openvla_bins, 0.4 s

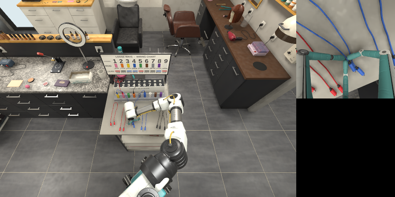R -149 227 1258, 0 53 85, 46 75 -47, 7, tips 0 -9 167, 10 5 166, -7 4 167. Base. Head -42 57. Camera 2045, 0 -53 -85

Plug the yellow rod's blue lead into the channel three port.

128 126 125 128 128 128 37 128 125 128 132 130 128 126 129 127 128 128 128 128 128
